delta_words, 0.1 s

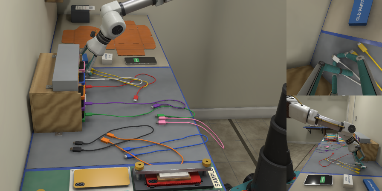R -258 730 1421, -57 82 5, 81 58 -7, 46, tips 0 53 155, 16 9 199, -15 10 198. Base. Camera 1596, 3 50 86, 100 -5 0

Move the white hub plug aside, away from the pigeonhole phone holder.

R down 1 open 3t500500500i502500501m498500503 B500500500
